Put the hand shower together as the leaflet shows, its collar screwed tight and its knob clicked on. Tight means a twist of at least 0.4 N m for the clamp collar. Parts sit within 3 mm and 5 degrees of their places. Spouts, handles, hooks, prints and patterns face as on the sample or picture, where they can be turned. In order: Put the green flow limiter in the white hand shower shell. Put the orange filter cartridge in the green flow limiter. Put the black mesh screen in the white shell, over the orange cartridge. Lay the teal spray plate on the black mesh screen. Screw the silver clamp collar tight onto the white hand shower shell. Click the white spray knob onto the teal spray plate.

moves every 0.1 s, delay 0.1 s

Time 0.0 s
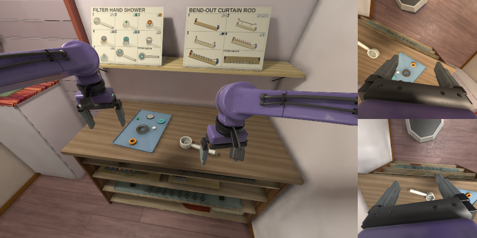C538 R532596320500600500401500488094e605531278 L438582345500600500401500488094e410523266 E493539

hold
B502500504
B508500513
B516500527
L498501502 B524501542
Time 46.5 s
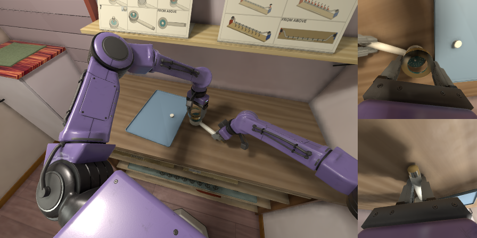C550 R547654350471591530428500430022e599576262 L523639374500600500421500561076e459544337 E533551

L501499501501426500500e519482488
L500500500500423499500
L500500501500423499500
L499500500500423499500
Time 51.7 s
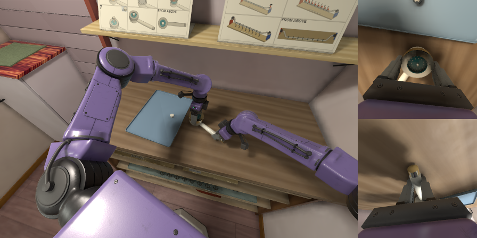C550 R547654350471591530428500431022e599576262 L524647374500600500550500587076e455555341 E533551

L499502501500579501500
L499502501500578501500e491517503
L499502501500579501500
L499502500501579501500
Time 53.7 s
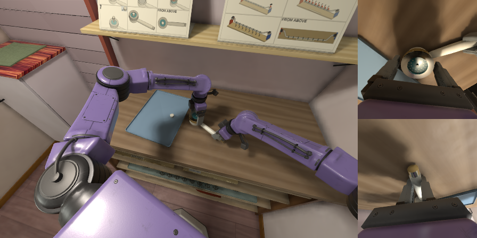C550 R547654350471591530428500430022e599576262 L524647374500600500524500403088e449570343 E533551

L500500500500443500500
L500500500500430499500e503487499
L500500500500425499500
L500500500500423500500e505489499
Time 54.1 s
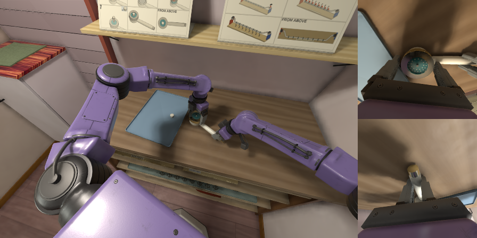C550 R547654350471591530428500430022e599576262 L524647374500600500565500424088e450567343 E533551

L500499501500422500500
L500500500500422500500
L500500500500422500500e506484497
L500500500500422500500
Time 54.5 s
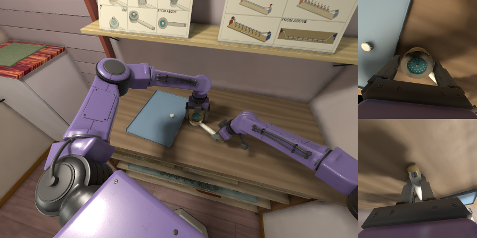C550 R547654350471591530428500430022e599576262 L524647374500600500600500497088e452563343 E533551

L499500500500422500500
L500500501500422500500e510484496
L500500500500422500500
L500500500500422500500
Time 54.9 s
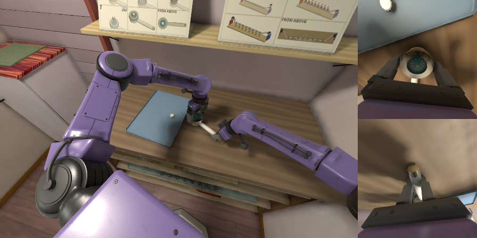C550 R547654350471591530428500430022e599576262 L523647374500600500561500579088e455556342 E533551

L500500500500422500500e512483494
L500499500500422500500
L500499500500422500500
L500499500500422500500e516483492
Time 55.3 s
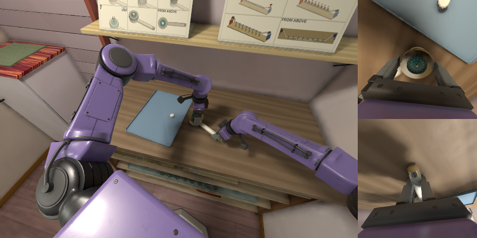C550 R547654350471591530428500430022e599576262 L524647374500600500482500598088e460550339 E533551

L500500501500422500500
L500500501500422499500
L500500501500422499500
L500499500500423500500e520483488
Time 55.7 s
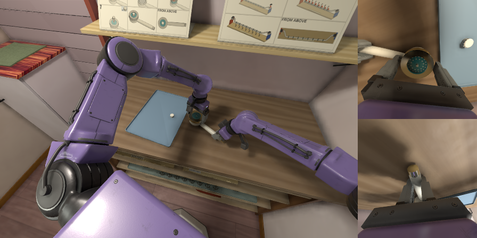C550 R547654350471591530428500430022e599576262 L524647374500600500415500552088e465545336 E533551

L500499500500423500500
L500500500500423500500
L500500500500422500500e523488486
L500500500500422500500
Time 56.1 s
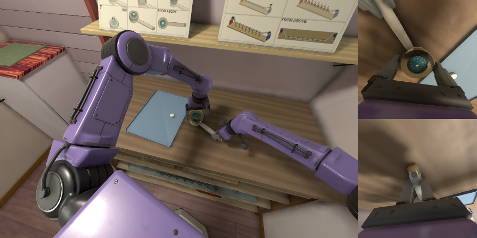C550 R547654350471591530428500430022e599576262 L524647374500600500404500472088e473540332 E533551

L500500500500422500500
L500500501500422500500
L500500501500422500500e524493484
L500499501500423500500
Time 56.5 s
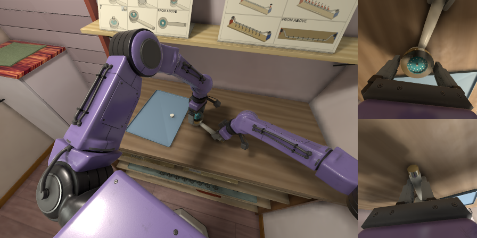C550 R547654350471591530428500430022e599576262 L523647374500600500448500415088e478538329 E533551

L501499500501435500500
L500500500501457500500
hold
L500500500500493500500
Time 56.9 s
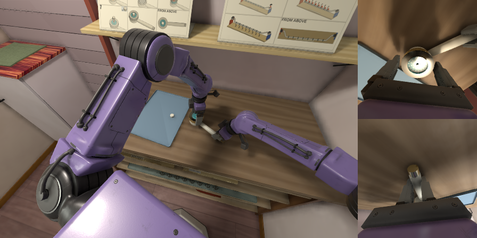C550 R547654350471591530428500430022e599576262 L524647374500600500521500402088e486536324 E533551

L500500501500499500478
hold
hold
hold
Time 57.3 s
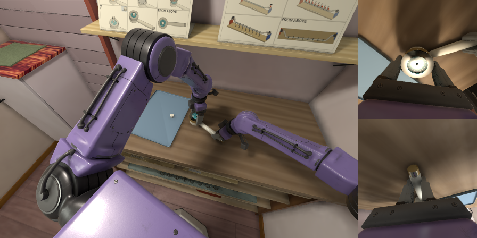C550 R547654350471591531428500431022e599576262 L524647374500600500524500403076e486536323 E533551

L500500500500512500500
L500501500500535500500e487502510
L500501500500557500500
L500501500499571500500
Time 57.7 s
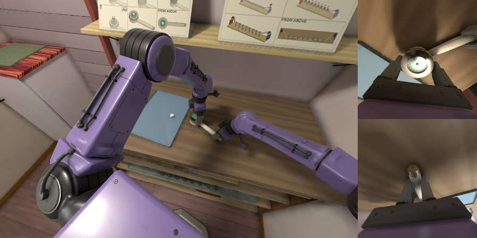C550 R547654350471591531428500431022e599576262 L524647374500600501506501400076e485536324 E533551

L499501500499576500500
L500501500499577500500e472509518
L500501500499577500500
L500501501499577500500
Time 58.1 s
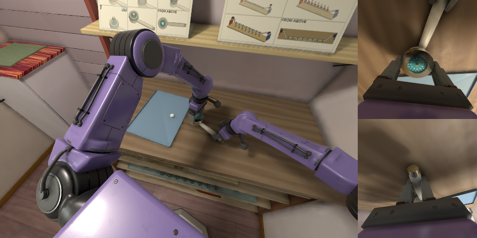C550 R547654350470591530428500431022e599576262 L523647374499600501425500434076e476539330 E533551

L500500501499578500500
L500500500498578500500e473517517
L500500500499578500500
L500500500499578500500
